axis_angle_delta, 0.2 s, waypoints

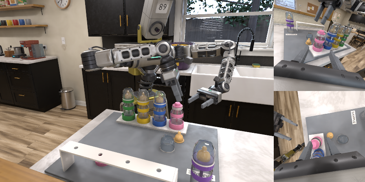R 478 -115 182, 25 27 -93, 72 -69 0, 49. L 435 32 104, 14 -97 -18, -99 -14 0, 68. Base. Camera 1025 -578 450, -85 42 -33, 45 90 -2

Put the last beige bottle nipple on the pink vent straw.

right position: 1.8 -0.9 -1.0; rotation: -0.17 0.10 0.98 24.3
left position: -0.1 0.0 0.1; rotation: -0.98 -0.11 0.19 0.2
base: 0.0 0.0 -0.1
